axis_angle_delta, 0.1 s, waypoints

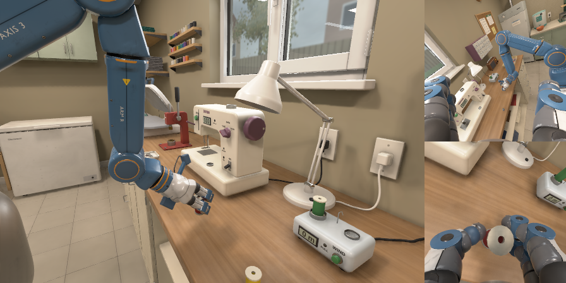R 358 -488 92, 53 -54 -66, -49 -83 28, 21, tips 0 -24 115, 15 17 116, -16 21 117. L 410 60 584, -27 -95 -16, -87 31 -38, 115, tips 0 72 116, 15 -71 117, -15 -71 117. Camera -104 -659 388, 93 27 -26, 28 -96 -1

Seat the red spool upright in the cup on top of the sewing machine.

right position: 1.2 0.7 2.6; rotation: 0.32 0.30 -0.90 1.9; gripper: 0.6; thumb: 0.0 0.5 -0.2; index: 0.0 -0.3 -0.2; middle: 0.1 -0.5 -0.2
left position: 0.0 0.0 0.0
